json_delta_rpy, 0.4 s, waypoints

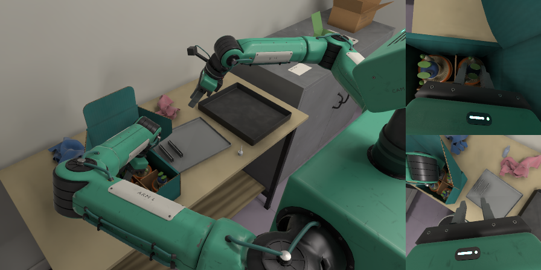R 641 -85 310, 34 33 -88, 65 -76 -3, 35. L 675 205 93, 12 51 -85, 99 -8 9, 31. Base. Camera 31 467 906, 52 -52 -68, -68 -74 4

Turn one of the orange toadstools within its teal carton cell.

{"right": {"position": {"x": -0.1, "y": 0.3, "z": 0.0}}, "left": {"position": {"x": 0.3, "y": -1.1, "z": -2.8}, "grip": 0.23}, "base": {"forward": -0.3, "left": 0.7, "turn_left": 0.0}}
